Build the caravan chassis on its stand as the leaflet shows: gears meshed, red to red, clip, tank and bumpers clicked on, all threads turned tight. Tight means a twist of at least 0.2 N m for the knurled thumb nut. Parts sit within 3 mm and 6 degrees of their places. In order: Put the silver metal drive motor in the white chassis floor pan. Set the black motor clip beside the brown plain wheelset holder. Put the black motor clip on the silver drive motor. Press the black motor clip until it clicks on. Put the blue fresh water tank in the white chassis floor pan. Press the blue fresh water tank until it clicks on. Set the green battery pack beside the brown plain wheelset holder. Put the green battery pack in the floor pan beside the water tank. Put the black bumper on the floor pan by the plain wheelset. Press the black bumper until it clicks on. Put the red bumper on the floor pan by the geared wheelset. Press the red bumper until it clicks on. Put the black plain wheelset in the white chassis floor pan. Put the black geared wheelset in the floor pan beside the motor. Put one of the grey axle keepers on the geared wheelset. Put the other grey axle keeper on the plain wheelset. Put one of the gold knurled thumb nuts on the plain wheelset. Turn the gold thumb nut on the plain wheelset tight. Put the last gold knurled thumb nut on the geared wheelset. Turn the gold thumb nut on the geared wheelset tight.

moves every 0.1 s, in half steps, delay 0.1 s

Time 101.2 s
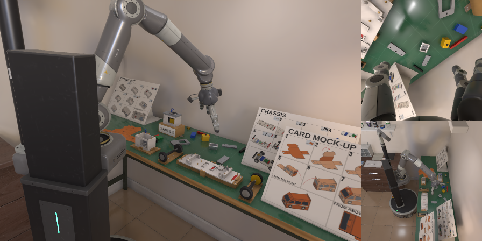C519 R546585518528594520489483598152t500407676i530625657m500590678r470625657e452473461

hold
R500500500
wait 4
R488502518501496497500t500505500m500495500
R475506540503490497500t500512500m500488500
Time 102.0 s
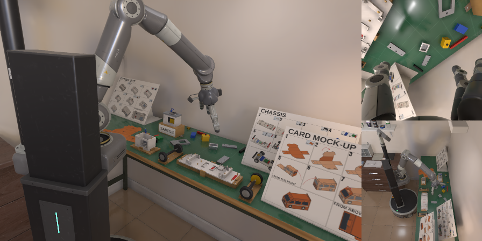C519 R546585518528594520488483598152t500408676i530625657m500590678r470625657e451473461

R462508567506484493500t500511500m500489500
R451512584506478489500t500510499m500490499
R443512595506476489500t500508499m500490499
R442510598506474489500t500507500m500489500
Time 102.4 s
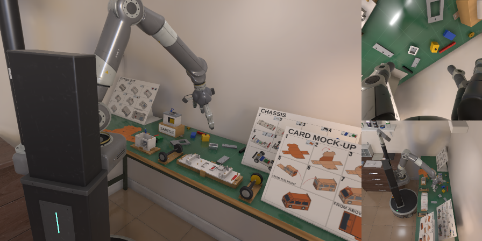C519 R537587534531591528474480594131t500421676i530625657m500575678r470625657e449473464

R443508597506474489500t500507500m500488500
R443508597505476492500t500507500m500488500
R442506598503476492500t500507500m500488500
R443502597502476493500t500508499m500488500
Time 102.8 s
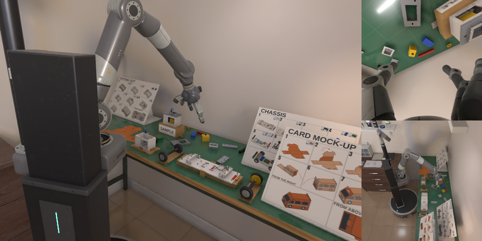C519 R524589556531588537455480587108t500429676i530625657m500561678r470625657e449474470

R443504597499476496500t500508499m500488500
R444508599496476500500t500509500m500488500
R444516599491476499500t500509500m500488500
R446524598489476498500t500510500m500490500
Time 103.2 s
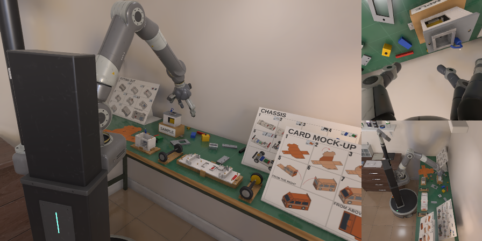C519 R512591579526588539439483578085t500438676i530625657m500546678r470625657e450479481

R447532596485478499500t500510500m500495500
R449540595482478503500t500510500m500497500
R450546592480478504500t500512500m500498500
R449552591477480502500t500512500
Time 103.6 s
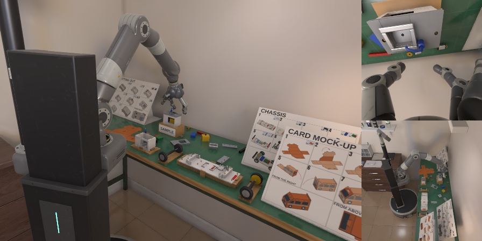C519 R500599600519593531426492567067t500449676i530625657m500539678r470625657e453491500

R452556585478480504500t500502500i500499501m500494499r500499501
R459558576481482505500t500509498i500495505m500482496r500495505
R476552548488490502500t500502500i500500501m500498500r500500501
R488542520496496501500t500503500i500501499m500506501r500501499
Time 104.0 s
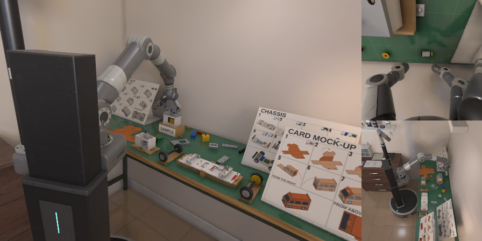C519 R491611617512598517418500557047t500458675i530623659m500529676r470623659e454511518

R497522503
Ri500502498r500502498
Rt500501500i500504497r500504497
R500498500
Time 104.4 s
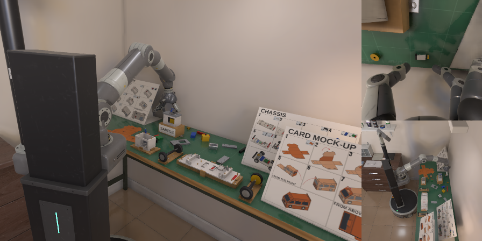C519 R490616618512598516417500556055t500459676i530622659m500538678r470622659e455512519

Ri500502498r500502498
hold
hold
R499520496500496500500
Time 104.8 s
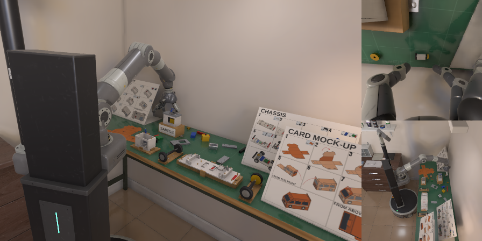C519 R490616618512598517417500556055t500460676i530625657m500538678r470625657e455512519

R496540495
R497546497500498500500
R497540499
R500528500
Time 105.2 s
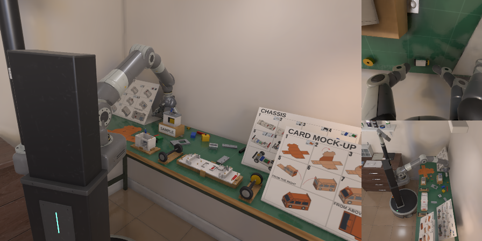C519 R489625618511598517416500554055t500460676i530625657m500538678r470625657e456515520

R502518499
hold
hold
hold
Rt500504500m500496500
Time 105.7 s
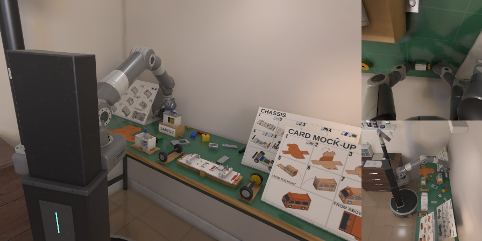C519 R489627618511598517416500554055t500460676i530625657m500538678r470625657e456516521

Rt500505500
hold
Rt500505500m500495500
Rt500505500
R498502501m500496500
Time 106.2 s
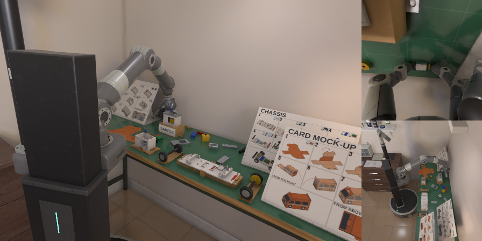C519 R489627618511598517416500555046t500464676i530625657m500534678r470625657e456516521

Rt500505499i500499501m500493499r500499501
Rt500515496i500494505m500478493r500494505
Rt500524492i500493506m500466487r500493506
Rt500519494i500493506m500475491r500493506
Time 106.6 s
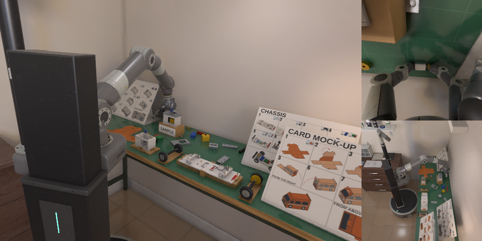C519 R489627618511598517416501555037t500467675i530622659m500527677r470622659e456516521

Rt500513497i500492506m500483495r500492506
R500494500t500511497i500492506m500485496r500492506
R500486500t500510497i500492506m500487496r500492506
R500476500t500506499i500492505m500493498r500492505
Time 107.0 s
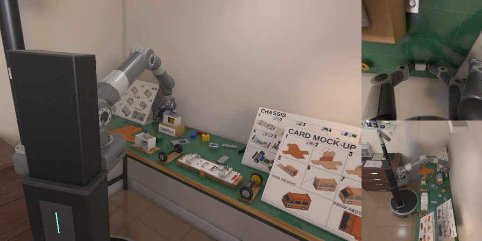C519 R489626618511598517416500554037t500468675i530613667m500528677r470613667e456515520

R500466500t500502500i500492505m500497499r500492505
R501462502i500496502r500496502
R500464500t500504499i500497502m500495499r500497502
R500478500t500506499i500496502m500492498r500496502
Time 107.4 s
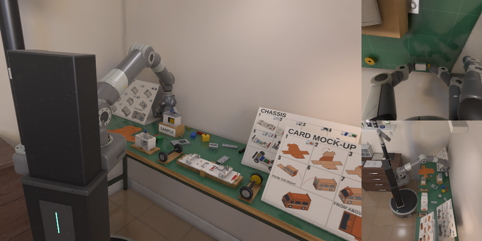C519 R489619618511598517416500555039t500467676i530605672m500529677r470605672e455512519

Rt500507498i500495502m500491497r500495502
Rt500507498i500496502m500489497r500496502
Rt500508498i500495502m500488497r500495502
R501494497t500509498i500495502m500487497r500495502
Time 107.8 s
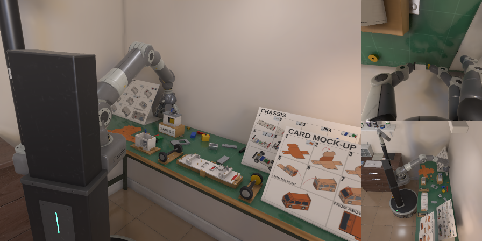C519 R489617618511598517416500554037t500468675i530600674m500529677r470600674e455512518

R505474490502502499500
R512452476506506498500t500507499i500497501m500490498r500497501
R524438446510516498500t500503500i500499500m500495499r500499500
R533432419514524499500t500502500i500505498m500497500r500505498
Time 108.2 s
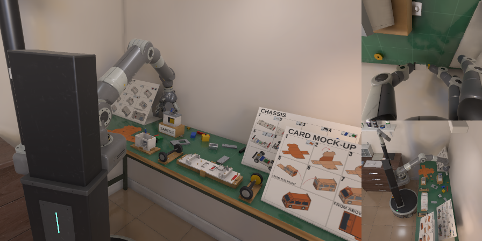C519 R491610614513597520418499558037t500468676i530595676m500529678r470595676e454502511

R539432403518528497500i500510495m500497499r500510495
R542434398519530499500i500511495r500511495
R545438395520532501500i500509495r500509495
R546442392520530501500
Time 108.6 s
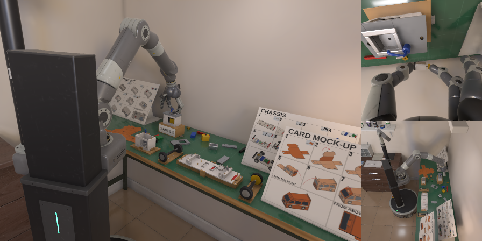C519 R500595592520593530433490574039t500468676i530605671m500530678r470605671e450482489

R545448390518530502500i500504498m500496499r500504498
R547454389514532503500t500503499i500502499m500494499r500502499
R549462389512534504500i500499501r500499501
R550470386512534504500t500504499
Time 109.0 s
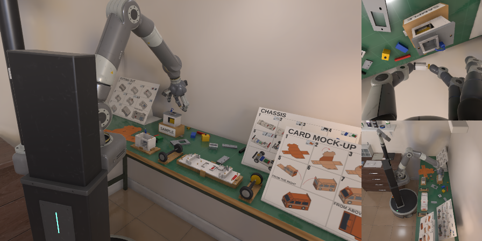C519 R510584568527589537453478586038t500468676i530610669m500530678r470610669e443472469

R549478384508534505500i500497501r500497501
R550488382507534506500i500499500m500495499r500499500
R551498383505534507500t500503499i500501499m500496499r500501499
R551506383501534508500i500503498r500503498
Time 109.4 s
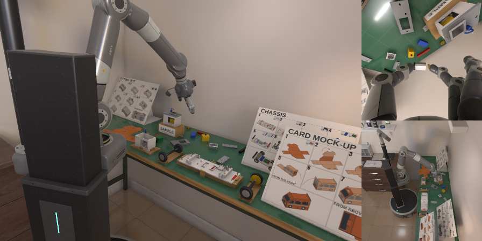C519 R521580542534587536478470593038t500468676i530607670m500529678r470607670e437468457

R552514385497536510500i500504498m500497499r500504498
R553522387496536512500i500504498m500496499r500504498
R553530387492536514500m500495499
R551538390489536515500i500499501m500494498r500499501
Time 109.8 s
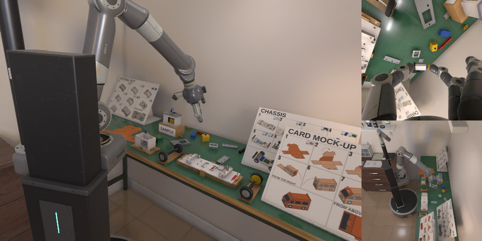C519 R533583515535590526506470595039t500468676i530612667m500530678r470612667e438468454

R550544392487536516500t500504499i500497502m500493498r500497502
R549550395485534517500
R549554395481534516500t500505499i500496502m500492498r500496502
R549558399480536514500t500506499i500495503r500495503
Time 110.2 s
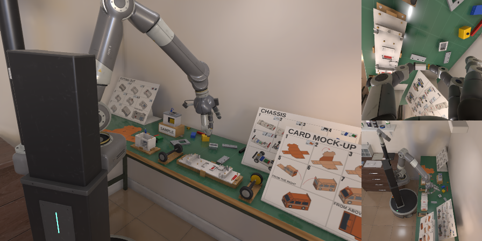C519 R543594491527596509535481592038t500468676i530609669m500529678r470609669e450472459

R547562405479534512500i500494503r500494503
R542562410481532512500t500505499i500494503r500494503
R530558439486522508500
R514550471493510503500t500504499m500494499
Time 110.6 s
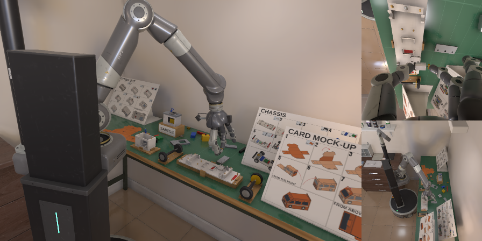C519 R553608470517598490558498581038t500468676i530602673m500529678r470602673e465480466

R503528492t500503499i500501500m500495499r500501500
R500508500i500503498r500503498
Ri500505497m500496499r500505497
R500498500499500498500i500505497r500505497
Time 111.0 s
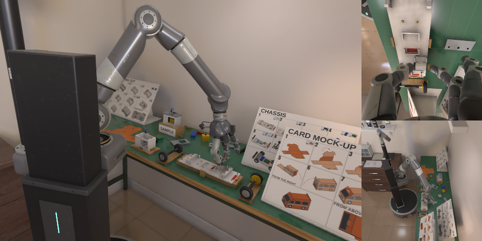C519 R554613468516598487560501580038t500468676i530603672m500530678r470603672e468481467

Ri500505497m500495499r500505497
Ri500504498r500504498
hold
hold
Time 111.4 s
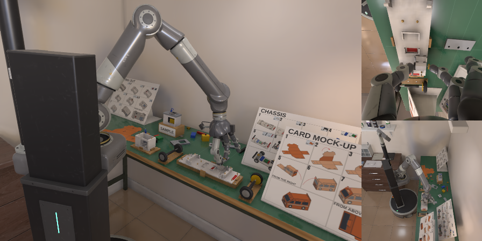C519 R554613468517598487560500580038t500468676i530610668m500530678r470610668e467481467

R498506501504500499500
R500512500509500495500
R499514498512500491500
R499516496513500490500
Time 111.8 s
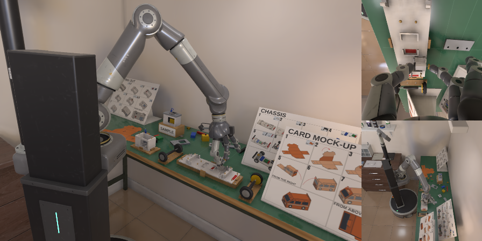C519 R554615468520598492560494580038t500468676i530610668m500530678r470610668e467481465

R499514496512500493500
R499510498509500495500
R500508500
R500510500
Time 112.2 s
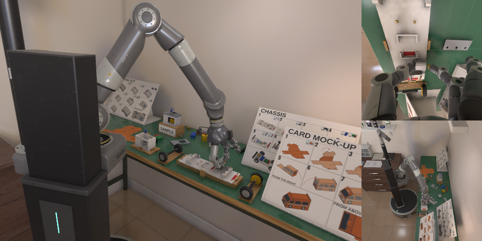C519 R554618467525597498560486579038t500468676i530610668m500530678r470610668e468480462

R497508499
R497504497
R498502501493500505500
R501504504488500509500
